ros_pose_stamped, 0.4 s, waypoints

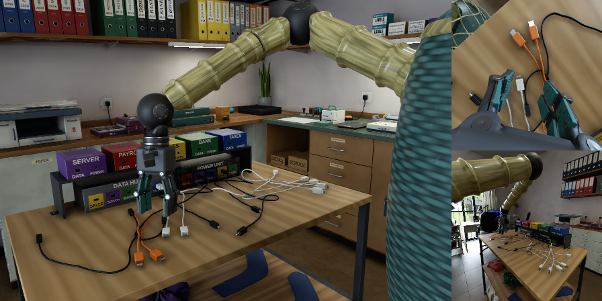R 709 3 80, -4 11 -99, 96 26 -1, 58. Base. Camera 132 565 398, 54 -81 -23, -84 -55 -2
pose: {position: {x: 0.7094, y: 0.0034, z: 0.0796}, orientation: {x: -0.606, y: -0.793, z: -0.033, w: 0.050}}
gripper: {position: 0.0580}
base: {forward: 0.0000, left: 0.0000, turn_left: 0.000}

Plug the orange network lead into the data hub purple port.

pose: {position: {x: 0.6888, y: 0.0815, z: 0.0770}, orientation: {x: -0.389, y: -0.919, z: -0.021, w: 0.056}}
